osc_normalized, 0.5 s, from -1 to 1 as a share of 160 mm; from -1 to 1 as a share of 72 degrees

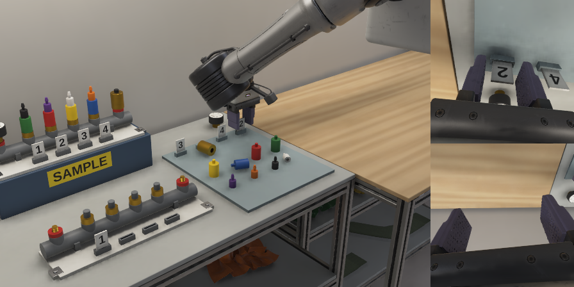R 380 -202 1057, 0 0 -100, 0 100 0, 94. L 476 57 805, 0 0 -100, 17 99 0, 42. Base. Camera -408 1152 1428, 60 -67 -44, -75 -66 -1

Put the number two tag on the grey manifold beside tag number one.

[0.000, 0.000, 0.000, 0.000, 0.000, 0.000, -1.00, -0.001, 0.000, 0.000, 0.000, 0.000, 0.000, 1.00, 0.000, 0.000, 0.000]
